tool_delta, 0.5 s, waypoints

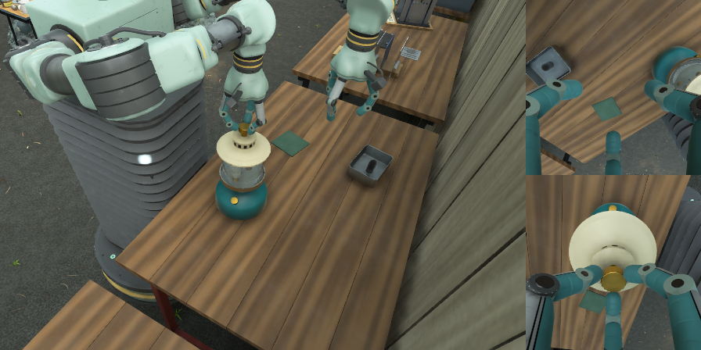R -6 503 624, -1 100 0, -69 0 73, 27, tips 0 -22 146, 18 11 146, -19 11 146. L 216 452 646, 0 100 0, -64 0 -77, 72, tips 0 44 147, 38 -22 146, -38 -22 146. Base. Camera 790, 5 73 68, 100 -7 0

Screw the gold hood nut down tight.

R556554426501500500562t500468500i528516500m473515500 L500500500500500500501t500500500i500499500m499499500 B500500500
